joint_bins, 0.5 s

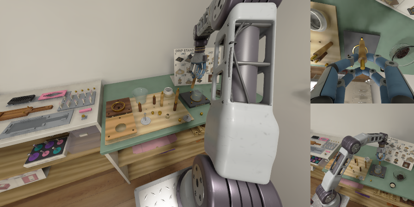R joints 27 39 74 -8 79 56, 834 -306 972, -24 -4 -97, 17 -99 0, 13, tips 18 -14 146, 18 16 146, -18 5 142, -18 -5 142. Torso joints 336. Head -18 43. Camera 315 164 1313, 70 -23 -68, -31 -95 0

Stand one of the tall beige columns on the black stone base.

127 130 130 127 125 130 0 128 128 128 128 128 128 128 128 128 128 128 128 128 128 128
